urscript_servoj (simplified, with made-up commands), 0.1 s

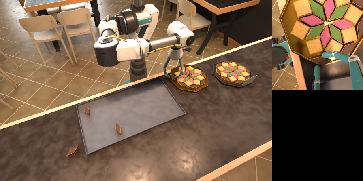R joints 113 24 -94 113 -80 83 -49, 415 41 29, 5 6 -100, 72 -69 0, 111, tips 0 -138 177, 18 10 200, -24 13 202. Torso joints 240. Base. Camera 950 -452 721, -59 26 -77, 44 90 -4
servoj([1.9734, 0.4221, -1.6453, 1.9669, -1.3952, 1.4518, -0.8472])
rq_move(93)
set_thumb([0.000, -0.138, 0.177])
set_index([0.018, 0.010, 0.200])
set_middle([-0.024, 0.013, 0.202])
set_torso([0.240])
set_base([0.000, 0.000, 0.0000])

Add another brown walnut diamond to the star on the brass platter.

servoj([1.9793, 0.4883, -1.6187, 2.0668, -1.4668, 1.3809, -0.7977])
rq_move(91)
set_thumb([0.000, -0.137, 0.178])
set_index([0.017, 0.010, 0.199])
set_middle([-0.027, 0.015, 0.202])
set_base([0.000, 0.000, 0.0001])
